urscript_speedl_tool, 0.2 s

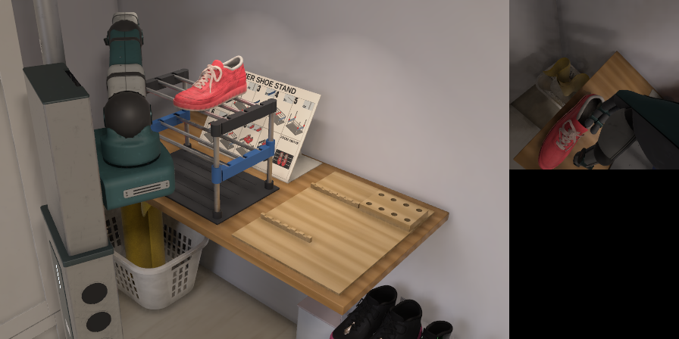R -450 753 1906, -40 80 -45, 54 60 59, 37, tips 13 4 124, 23 58 125, 6 54 125. Base. Camera 929, 1 48 88, 100 -2 0

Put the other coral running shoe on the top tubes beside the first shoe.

speedl(in_tool([0.000, 0.014, 0.019, 0.00, 0.00, 0.00]), a=5)
rq_move(156)
set_thumb([0.000, 0.000, 0.000])
set_index([0.000, 0.000, 0.000])
set_middle([0.000, 0.000, 0.000])
set_base([0.000, 0.000, 0.00])
